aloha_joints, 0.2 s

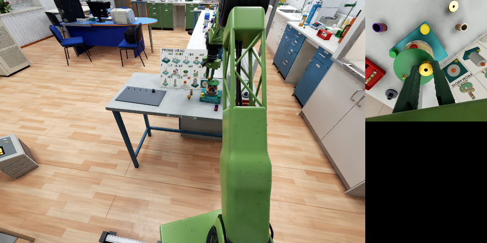R joints 14 42 82 0 56 -147, 932 -221 157, 0 0 -100, 74 67 0, 23. Torso joints 633. Base. Camera 20 176 679, 71 -16 -69, -22 -97 0
[0.249, 0.727, 1.436, 0.004, 0.982, -2.557, 0.22, 0.633, 0.000, 0.000, 0.000]

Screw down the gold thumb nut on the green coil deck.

[0.249, 0.727, 1.437, 0.005, 0.980, -2.218, 0.17, 0.633, 0.000, 0.000, 0.000]
